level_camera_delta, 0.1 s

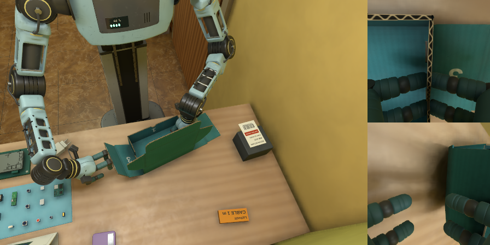R -191 859 299, 58 74 33, 64 -67 37, 35, tips 19 -25 110, 19 26 110, -19 25 110, -19 -26 110. L 101 891 468, 2 100 -1, 87 -1 49, 0, tips 19 6 107, 19 -7 107, -19 -6 107, -19 6 107. Base. Camera 915, 9 86 51, 99 -11 0

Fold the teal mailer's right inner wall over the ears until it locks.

R532490518507500488500t500500500i500501499m500500500r500499501 L500502500500500500500t500490493i500515487m500515486r500484486 B500500500
